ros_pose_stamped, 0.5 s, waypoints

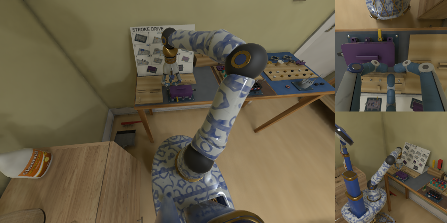R 497 -13 78, -7 -3 -100, 63 77 -6, 17, tips 0 -16 132, 14 8 132, -15 8 132. Base. Head -14 57. Camera 7 134 563, 52 -13 -84, -25 -97 0
pose: {position: {x: 0.4973, y: -0.0134, z: 0.0780}, orientation: {x: -0.337, y: -0.941, z: 0.024, w: 0.029}}
gripper: {position: 0.0166}
thumb: {thumb_x: 0.0000, thumb_y: -0.0160, thumb_z: 0.1322}
index: {index_x: 0.0136, index_y: 0.0078, index_z: 0.1325}
middle: {middle_x: -0.0151, middle_y: 0.0084, middle_z: 0.1325}
base: {forward: 0.0000, left: 0.0000, turn_left: 0.000}
head: {pan: -0.251, tilt: 1.001}

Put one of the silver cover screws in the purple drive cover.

pose: {position: {x: 0.5917, y: 0.0017, z: 0.0529}, orientation: {x: -0.281, y: -0.955, z: 0.044, w: 0.089}}
gripper: {position: 0.0162}
thumb: {thumb_x: 0.0000, thumb_y: -0.0160, thumb_z: 0.1332}
index: {index_x: 0.0136, index_y: 0.0088, index_z: 0.1325}
middle: {middle_x: -0.0141, middle_y: 0.0084, middle_z: 0.1325}
head: {pan: -0.253, tilt: 1.000}
